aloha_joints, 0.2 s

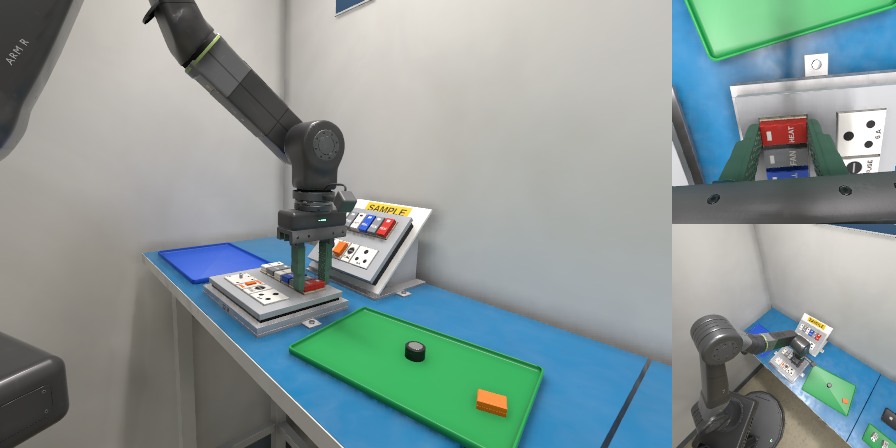R joints 33 41 87 0 52 82, 441 -326 52, 0 0 -100, -90 43 0, 41. Torso joints 453. Camera -59 -587 248, 90 40 -17, 41 -91 4
[0.578, 0.721, 1.524, 0.000, 0.899, 1.439, 0.38, 0.453]

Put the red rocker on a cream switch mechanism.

[0.578, 0.738, 1.527, -0.001, 0.880, 1.439, 0.29, 0.452]
